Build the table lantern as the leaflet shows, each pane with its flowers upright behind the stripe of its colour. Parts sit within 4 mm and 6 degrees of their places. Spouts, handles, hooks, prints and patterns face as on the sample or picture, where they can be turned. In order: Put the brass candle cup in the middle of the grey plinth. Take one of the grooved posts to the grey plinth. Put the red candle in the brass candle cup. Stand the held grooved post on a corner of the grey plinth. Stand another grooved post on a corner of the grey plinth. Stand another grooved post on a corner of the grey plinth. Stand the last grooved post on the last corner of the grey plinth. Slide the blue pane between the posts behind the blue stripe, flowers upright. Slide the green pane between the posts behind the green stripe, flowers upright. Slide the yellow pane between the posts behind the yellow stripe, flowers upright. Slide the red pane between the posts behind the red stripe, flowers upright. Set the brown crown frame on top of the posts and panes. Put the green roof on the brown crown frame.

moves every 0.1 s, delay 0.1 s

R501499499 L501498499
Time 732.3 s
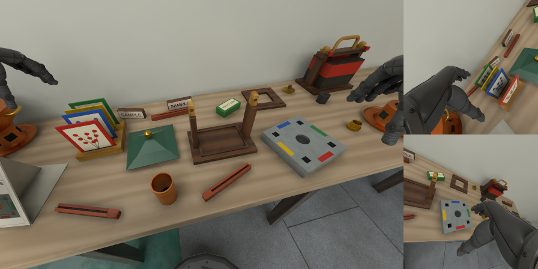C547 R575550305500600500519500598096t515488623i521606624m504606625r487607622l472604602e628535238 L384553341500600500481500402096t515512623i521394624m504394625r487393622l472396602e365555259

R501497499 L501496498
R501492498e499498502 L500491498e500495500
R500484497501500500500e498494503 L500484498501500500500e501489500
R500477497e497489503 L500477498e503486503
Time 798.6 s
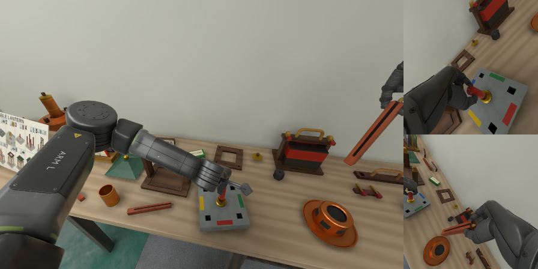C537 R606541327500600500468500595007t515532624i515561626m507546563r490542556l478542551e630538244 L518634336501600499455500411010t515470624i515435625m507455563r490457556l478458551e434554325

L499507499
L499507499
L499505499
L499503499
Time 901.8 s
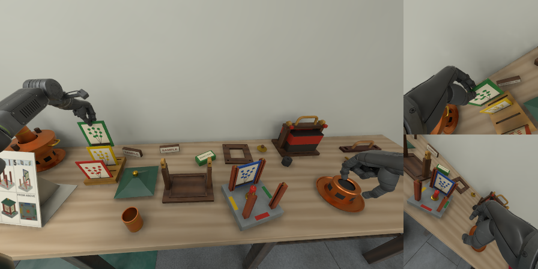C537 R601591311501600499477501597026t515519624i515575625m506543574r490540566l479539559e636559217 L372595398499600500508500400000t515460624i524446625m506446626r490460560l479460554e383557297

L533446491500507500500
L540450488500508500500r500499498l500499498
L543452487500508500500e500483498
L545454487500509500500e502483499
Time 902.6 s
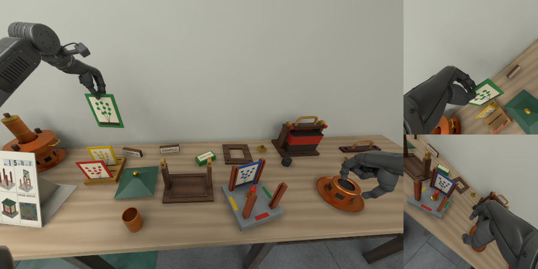C537 R601591311501600499477501597026t515519624i515575625m506543574r490540566l479539559e636559218 L402560390500600500487500401000t515460624i524446625m506446626r490458556l478458551e384545297

L559495483500512500500e502497501
L559498483500512499500
L559498483500512499500
L560499483500512499500
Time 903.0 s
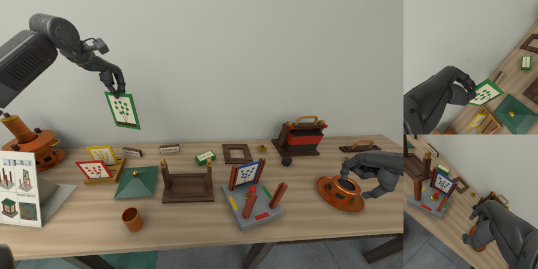C537 R601591311501600499477501597026t515519624i515575625m506543574r490540566l479539559e636559217 L425558384500600501472500404000t515460624i524446625m506446626r490458556l478458551e385544298

L559499484500512500500
L559500484499512500500
L559499483499512500500e516493513
L560499483500512499500
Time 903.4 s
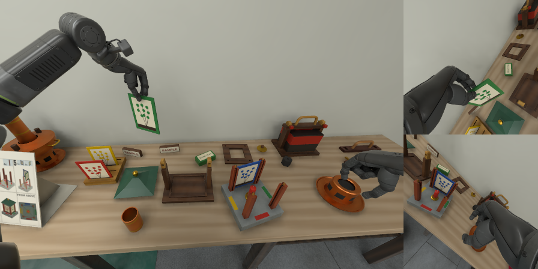C537 R601591311501600499477501597026t515519624i515575625m506543574r490540566l479539559e636559217 L447558377499600500457500410000t515460624i524446625m506446626r490458556l478458551e389543302

L559498483500511500500
L558500483500511500500
L559501483500512500500
L558504483500512499500e527495517
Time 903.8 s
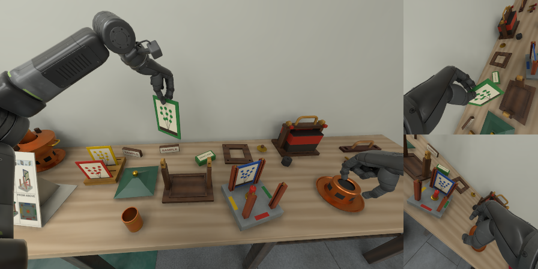C537 R601591311501600499477501597026t515519624i515575625m506543574r490540566l479539559e636559218 L467558372499600500445500416000t515460624i524446625m506446626r490458556l478458551e397541308

L558507483500512499500e528495516
L558510483500512499500
L558512483500512499500
L558513483500512500500
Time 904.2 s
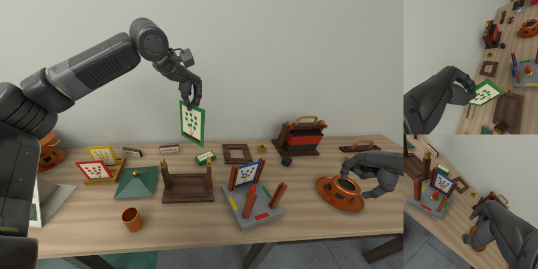C537 R601591311501600499477501597026t515519624i515575625m506543574r490540566l479539559e636559217 L493561365500600500431500427000t515460624i524446625m506446626r490458556l478458551e408540314

L558512484500511500500
L558512483500511500500e540499513
L558512483500512499500
L557512483500512499500
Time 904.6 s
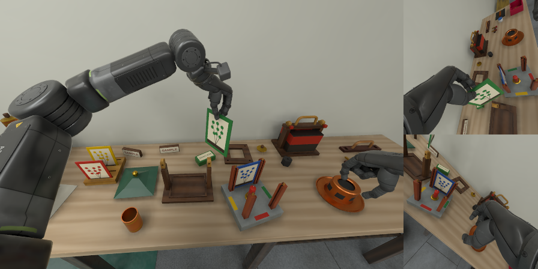C537 R601591311501600499477501597026t515519624i515575625m506543574r490540566l479539559e636559217 L515566359499600500421499439000t515460624i524446625m506446626r490458556l478458551e422541321

L557513483500512499500
L557513483500512500500
L557512483501512500500e551504503
L558512483501512499500e550502499
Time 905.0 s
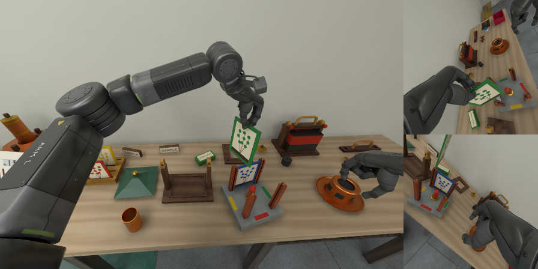C537 R601591311501600499477501597026t515519624i515575625m506543574r490540566l479539559e635559217 L538572353499600500412499452000t515460624i524446625m506446626r490458556l478458551e440542324

L557512483500511499500e551504496
L552511484500510499500
L543508486500508499500
L528506491501506499500
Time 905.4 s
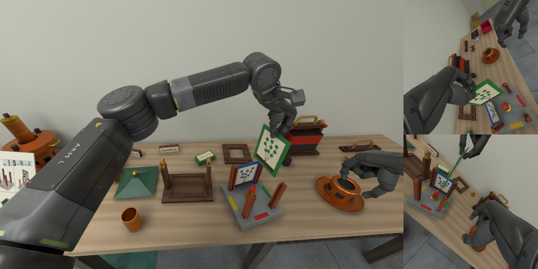C537 R601591311501600500477501597026t515519624i515575625m506543574r490540566l479539559e635559218 L559576347499600500406499465000t515460624i524446625m506446626r490458556l478458551e459544323

L514502495
hold
hold
hold
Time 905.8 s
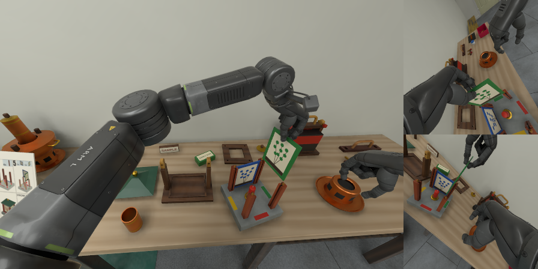C537 R600591311501600499477501597026t515519624i515575625m506543574r490540566l479539559e635559218 L565578345500600500405500469000t515460624i524446625m506446626r490458556l478458551e466545321

L499499499
hold
hold
hold
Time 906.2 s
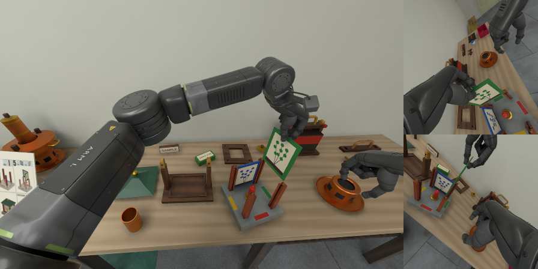C537 R601591311500600499477501597026t515519624i515575625m506543574r490540566l479539559e635559218 L565578345500600500405500469000t515460624i524446625m506446626r490458556l478458551e467545321

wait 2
L497498499
L496498499
hold
L498499499
hold
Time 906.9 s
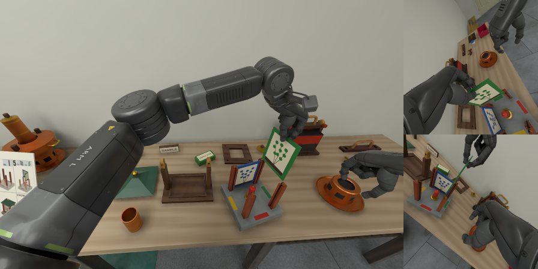C537 R601591311500600499477501597026t515519624i515575625m506543574r490540566l479539559e635559218 L564578345500600500405500469000t515460624i524446625m506446626r490458556l478458551e466545322

hold
L499502500501501499500
L499504500501502498500
L499506500502502497500
L499505500502502497500
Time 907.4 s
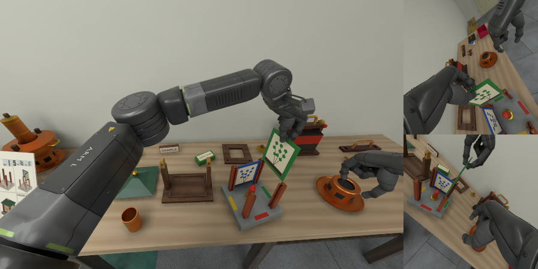C537 R601591311500600499477501597026t515519624i515575625m506543574r490540566l479539559e635559218 L565579345502600501404502471000t515460624i524446625m506446626r490458556l478458551e465546322

L499504500
L499502500501501498500
hold
L499499499
